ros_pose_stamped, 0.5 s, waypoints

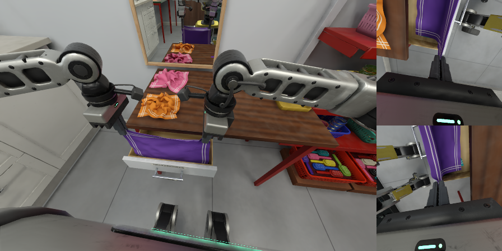R 339 -12 844, -4 11 -99, 100 3 -4, 2. L 332 254 844, -4 0 -100, -100 -3 4, 2. Base. Head 8 50. Camera 116 11 1165, 64 9 -77, 14 -99 0
right_pose: {position: {x: 0.3390, y: -0.0118, z: 0.8437}, orientation: {x: -0.697, y: -0.715, z: -0.025, w: 0.052}}
right_gripper: {position: 0.0018}
left_pose: {position: {x: 0.3322, y: 0.2536, z: 0.8440}, orientation: {x: 0.716, y: -0.698, z: -0.012, w: 0.014}}
left_gripper: {position: 0.0019}
base: {forward: 0.0000, left: 0.0000, turn_left: 0.000}
head: {pan: 0.140, tilt: 0.874}

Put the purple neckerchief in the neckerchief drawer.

right_pose: {position: {x: 0.4232, y: -0.0102, z: 0.7754}, orientation: {x: -0.693, y: -0.717, z: -0.074, w: 0.001}}
right_gripper: {position: 0.0000}
left_pose: {position: {x: 0.4161, y: 0.2560, z: 0.7756}, orientation: {x: 0.715, y: -0.697, z: 0.035, w: -0.036}}
left_gripper: {position: 0.0000}
base: {forward: 0.0001, left: 0.0000, turn_left: 0.000}
head: {pan: 0.139, tilt: 0.873}
